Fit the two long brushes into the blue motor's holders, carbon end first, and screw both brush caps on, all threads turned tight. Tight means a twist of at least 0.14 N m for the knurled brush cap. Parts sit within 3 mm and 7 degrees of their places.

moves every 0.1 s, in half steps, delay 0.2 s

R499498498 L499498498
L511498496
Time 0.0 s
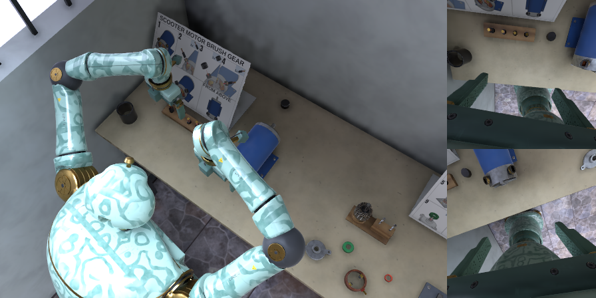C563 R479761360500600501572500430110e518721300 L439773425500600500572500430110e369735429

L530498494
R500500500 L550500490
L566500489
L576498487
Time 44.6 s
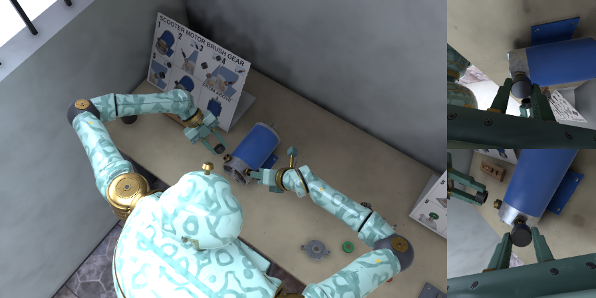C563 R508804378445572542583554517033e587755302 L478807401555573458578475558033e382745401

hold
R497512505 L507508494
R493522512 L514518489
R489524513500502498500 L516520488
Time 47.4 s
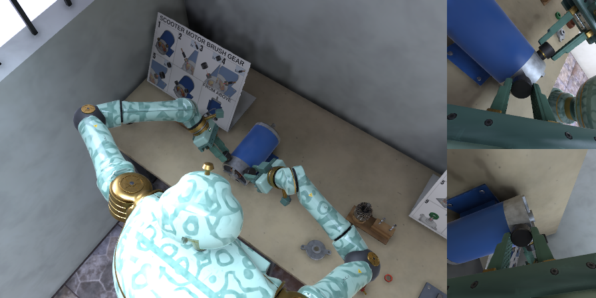C563 R503811383444571543428484432033e575783300 L482813397557571458476465410033e384753402

R502500501437578549500 L500502500558572458500
R502500501439578549500 L502502500558570458500
R502500501439578547500 L502502500558570458500
R502500501437578547500 L500502500558570458500e502504500
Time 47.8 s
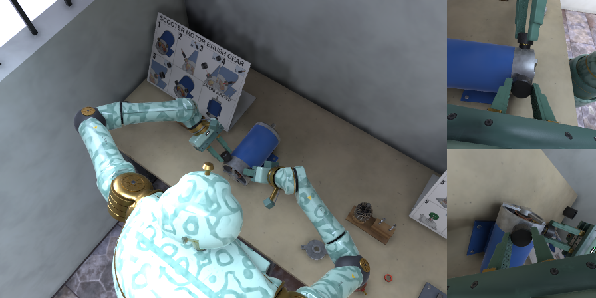C563 R503811383444570543421439497033e569791298 L482813397556571457429514431033e384755401

R502500502437578547500 L500502500558570458500
R502500502439578547500 L500500500558570458500
R502500501439578547500e472522494 L500500500558570458500
R502500501439578547500e485512497 L500500500558570458500
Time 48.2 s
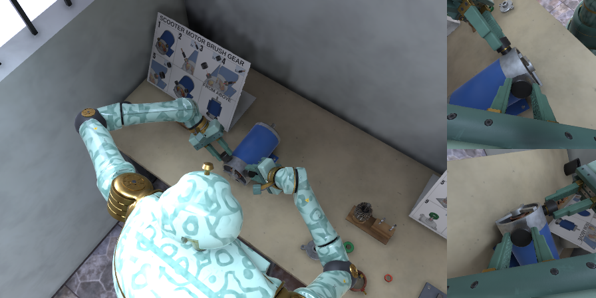C563 R503811383444570543455430556033e562798297 L482813397556571457418552478033e384756401

R502500501439578547500e496504499 L500500500556570458500
R502500501442572544500e502500500 L500500500553564461500
R502500501466546528500 L500500500533540474500
L500500500512516489500
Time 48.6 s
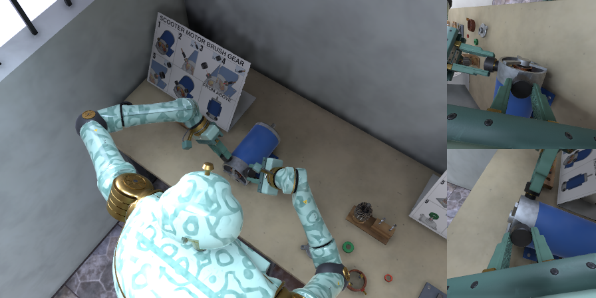C563 R503811383444570544528466590033e558801296 L482813397556571457449570550033e384759400

R502498501498502500500
L500500500500500500500
hold
R502498501502500500500
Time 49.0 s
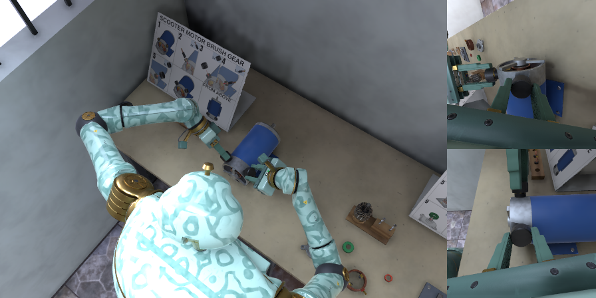C563 R503811383444570544549486586033e558801296 L482813397556571457468566568033e384759400

hold
R502498501503498497510 L500500500498498500510
R502498501510488491500 L500500500490488509500
R500500500521474485500 L500500500477472518500
R500500500537454473500 L500500498459452528500
R500498498551438462500 L500500498445434539500
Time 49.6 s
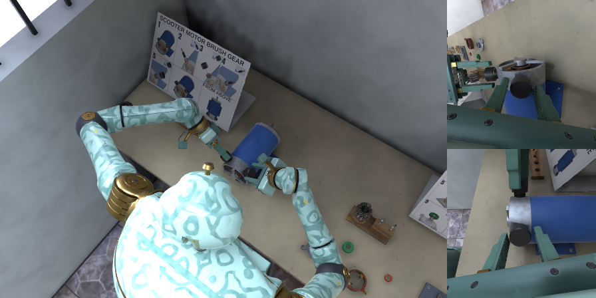C563 R504811383444570544546482587043e559800296 L482813397556571457464567565043e384759400

R500498498558430458500 L500498500440424545500
R500500498558428458500 L500498500439424547500
R498500499558430458500 L500498498439424547500e501484506
R498500499558430456500 L500500498439422547500
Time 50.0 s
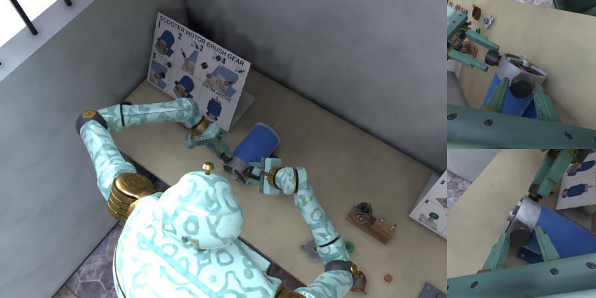C563 R504811383444570544500447585043e565796297 L482813397556571457427567515043e384758400

R500498498558428456500 L500500498439422545500
R500498498558428458500 L500498498437424545500
R500500498558428458500 L500498500437424545500
R500500498558430458500 L500498500439424545500
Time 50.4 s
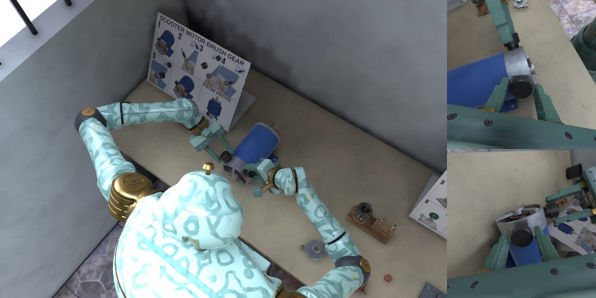C563 R503811383444570544450429549043e571789298 L482813397556571458419537454043e384755401

R500498500558430458500 L500500498439422547500
R500498500558428458500 L500500498437422547500
R500500500558428456500 L500500500437424545500
R500500498558430456500 L500498500437424545500e505488505
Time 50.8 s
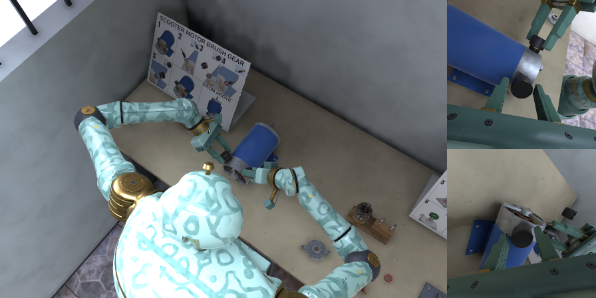C563 R503811383444570544419444485043e576782300 L482813397557571458456483412043e384754402

R500498498558430458500 L500498498439424545500
R500498498558428458500 L500498498439422545500
R500500498558428458500 L500500498437422547500
R500500498556430456500 L500500500437424547500
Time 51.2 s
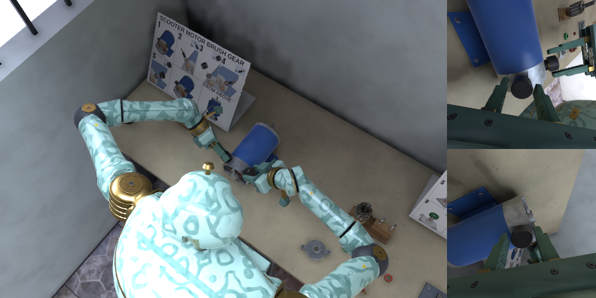C563 R503811383444570544435495424043e579775302 L482813397557571458528435429043e385752402

R500500498558430456500 L500500500439424545500
R498498499558428458500 L500498498439424545500e503486503
R500498498558428458500 L500498498437422545500
R500500500558428456500 L500498500437422545500
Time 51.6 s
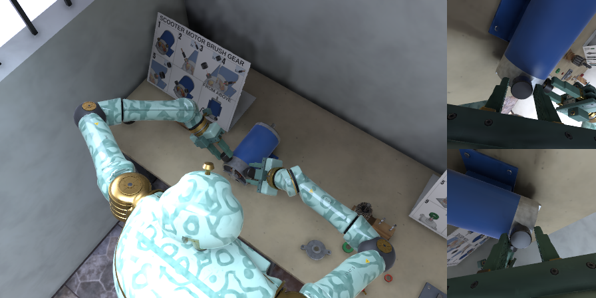C563 R503812383444571544487545411043e582768304 L482813397556571458575435491043e385750403

R500500498556430456500 L500500500439424547500
R498500499553434461500 L500500500442430544500
R498500499533458476500 L500500498463454527500
R500500500514484491500
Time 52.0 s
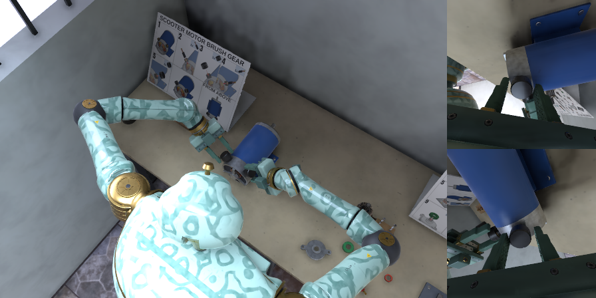C563 R503812383444571544546570445043e583760307 L482813397556571458577474558043e386748404

hold
L500498500500500500500
hold
hold
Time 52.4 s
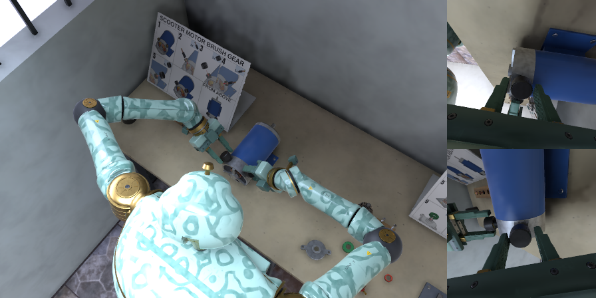C563 R503812383444570544563571467043e583758308 L482813397556571457565494576043e386747404

R500498498489512507460 L500500498511512493460
R500498498477528516460 L500500498523528482460
R500498500461548527464 L500498498540550470460
R502502500447564539500 L498498498555568461500
R502502500440572544500 L498498498561576455500e498504498
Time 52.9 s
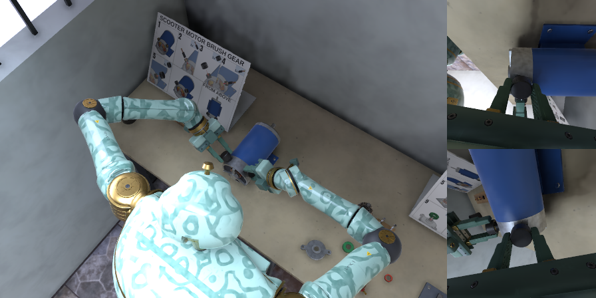C563 R503811383444570544551571451033e583759307 L482813397556571457574480565033e386748404

R502502500439574545500 L500498498563578453500
R501502498439576545500 L498498499563578453500
R501502498439576545500 L498498499563576453500
R503502497439574545500 L498500499561576455500
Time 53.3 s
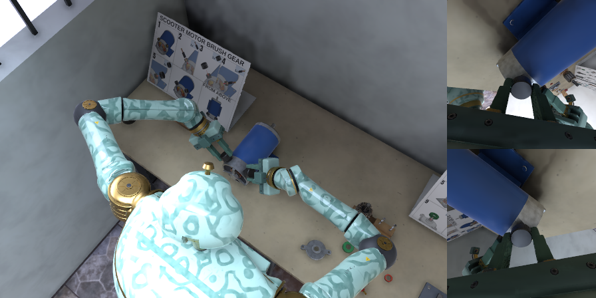C563 R503811383444570544494549413033e582766305 L482813397556571458579438501033e386749403

R503502497439574545500 L498500499561578455500
R501502496439574545500 L498500499563578455500
R501502496437574545500 L498500498563578455500
R501502496437574545500 L498500498563578455500
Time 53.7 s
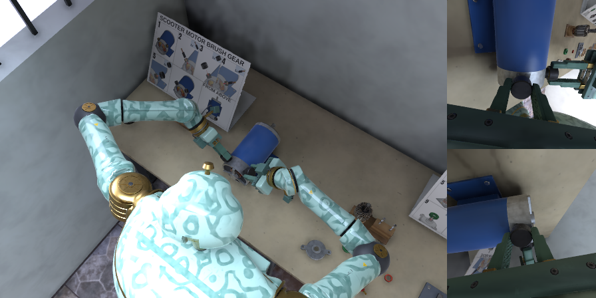C563 R503811383444570544438499422033e579774303 L483813397556571458537432436033e385751402

R501502496439574545500 L498500499561576455500e498500499
R501502494439574545500 L498500499561576455500
R501502494439574547500 L498500499563578455500
R499502494439572547500 L498500499563578455500
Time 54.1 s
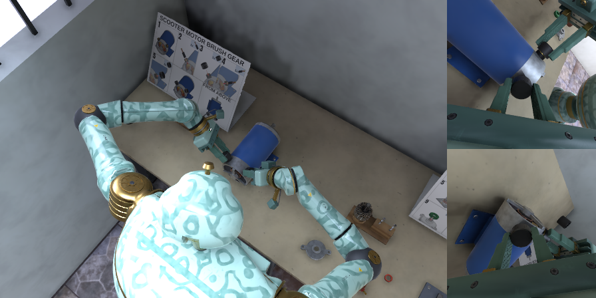C563 R503811384444570544417450476033e576781301 L483813397557571457473467410033e385753402

R499500494439572547500 L498500500563578455500
R499500494439572547500 L498500500563576455500
R499500496439574547500 L498500500563576453500
R499498496439574547500 L498500500563576453500
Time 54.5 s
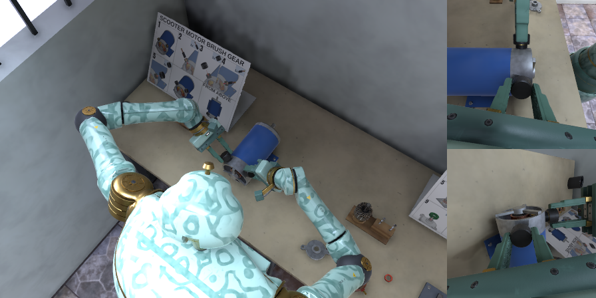C563 R503812383444570544444429543033e571789299 L483813397556571457425523438033e384755401

R499498496439574547500 L498500500563576453500
R499498496439574547500 L498500500563576455500
R500498498441574546500 L498500500563576453500e500504498
R500496498441574546500 L500500500563576453500
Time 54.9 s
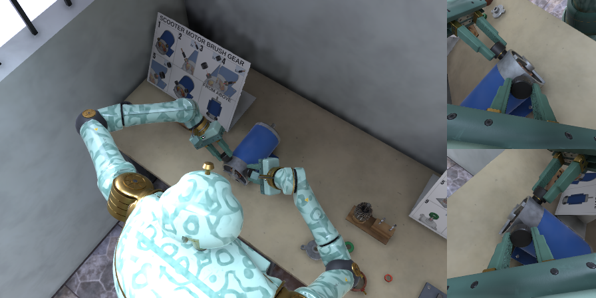C563 R503812383444570544503449586033e564796297 L483813397556571457423564505033e384758401

R500496498444568544500e481514498 L498500500558570456500
R500496498466544528500 L498500500537546473500
R500496500488516511500 L500498500514518489500
hold
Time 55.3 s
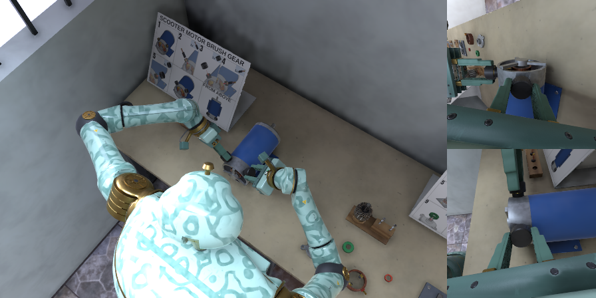C563 R503812383444570544554490584033e558801296 L483813397556571457459569560033e384759400

hold
R500496500511488493510 L500498500490486509510
R500496500521474485500 L500498500477470518500
R500496500537456473500 L500498500460450530500
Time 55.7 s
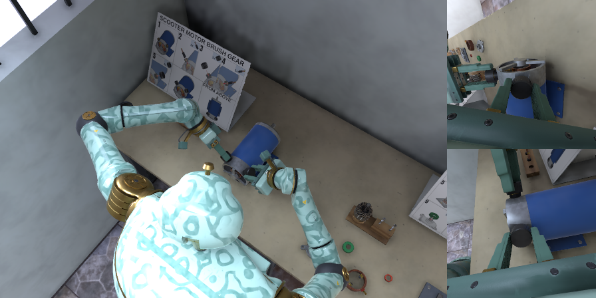C563 R503812383444570544560498580033e558801296 L483813397556571457468566568033e384759400

R500500498549442464500 L500500498445434539500
R500500498554434459500 L500500498440426545500
R500500498554432459500 L500500498439424545500
R500500498554432459500 L500498500439422545500
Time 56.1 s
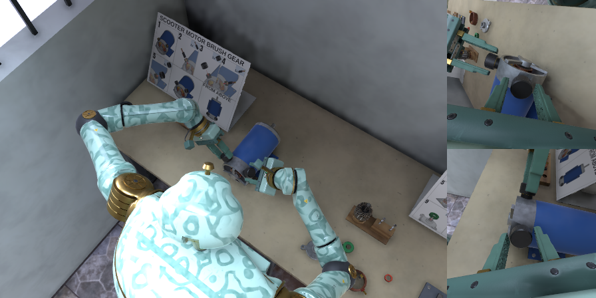C563 R503812383444570544524462589043e562798296 L483813397556571457431569524043e384758400

R500500498556430458500 L498498500437422547500
R500498498556430458500 L500498500437424547500e501484506
R502500500556432458500 L500500498439424545500
R500500500556432458500 L500500500439422545500
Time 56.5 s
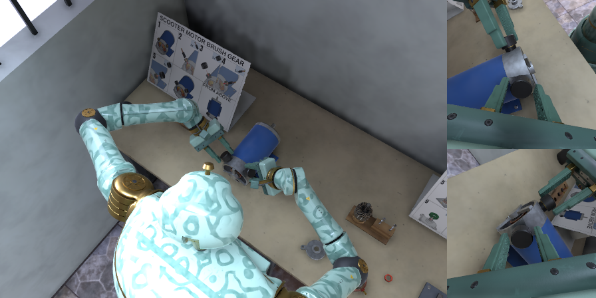C563 R503812383444570544466432565043e569791298 L482813397556571457419536454043e384757401

R500498498554432459500 L500498498439424545500
R500498498554432459500 L500498498437424547500
R500498498557432460500 L500500498437422547500
R500500498557432460500 L500500500439424545500
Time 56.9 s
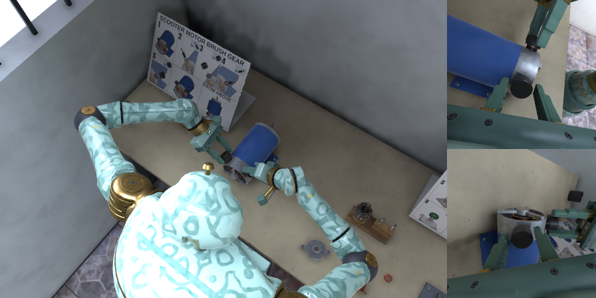C563 R503812383444570544428433516043e574784300 L482813397557571458449490414043e384754402

R500500498556432458500 L500498500439424545500
R500498500556430458500 L500498500437422545500
R500498500554432459500 L500500498437424545500e505486505
R500500498556432458500 L500500498437424547500
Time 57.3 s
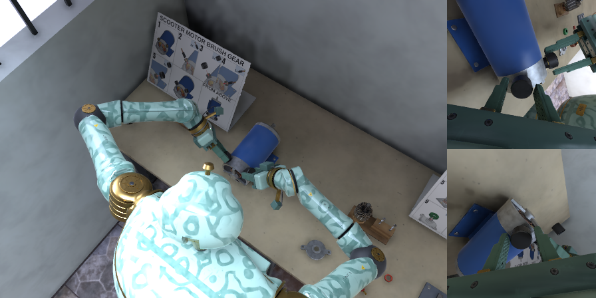C563 R503812383444570544421470447043e578778302 L482813397557571458520439423043e385753402

R500500498556430458500 L500498500437422547500
R500500498554432459500 L500500498439422545500
R500498500556432458500 L500498498439422545500
R500498498556430458500 L500498500439424545500
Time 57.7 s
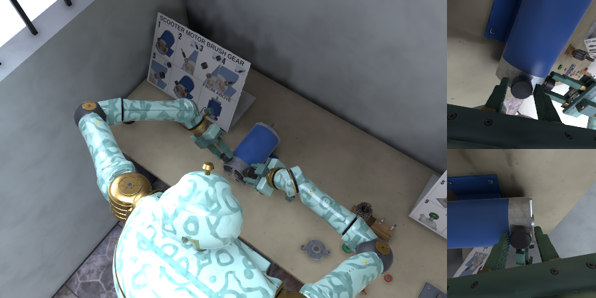C563 R503812383444570544456520412043e581771304 L482813397556571458572433482043e385750403

R500498498556430458500 L500498500437424547500
R500500500556432458500 L500500500437422547500
R500500500551436462500 L500498498442428542500
R500498498531458476500 L500498498463454527500
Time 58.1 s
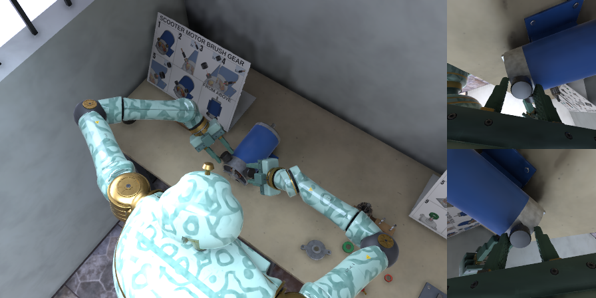C563 R503812383444570544513560421043e582763306 L483813397556571458580468551043e386748403

R500498498512484491500
hold
L500500498500500500500
hold
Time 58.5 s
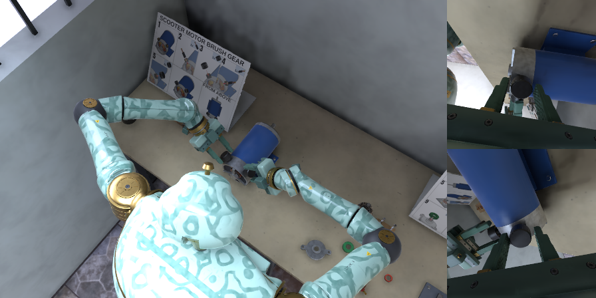C563 R503812383444570544541569441043e583759307 L483813397556571458565494576043e386747404

hold
R500500500490512509460 L500498500510514491460
R500500500477528518460 L500498500523528482460
R500498498461548527460 L500500498540548470490e498502499
R498498499447564537500 L500500500554566459490
R498498500442572544500 L500500500561576455490
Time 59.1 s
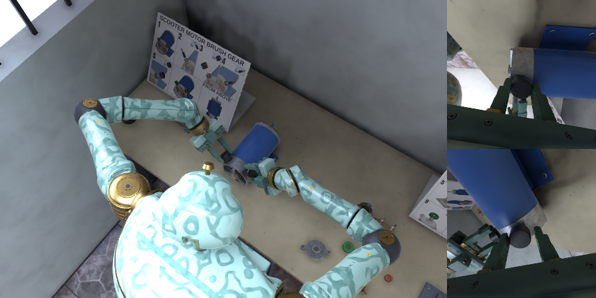C563 R503812383444570544530566432043e583761307 L483813397556571457571485568033e386748404

R500500500440574545500 L500500500563578453500
R501502498440574545466 L500500500563576453500
R501502496439574545500 L500500500563576453500
R499502496439574545500 L500500500563576453500
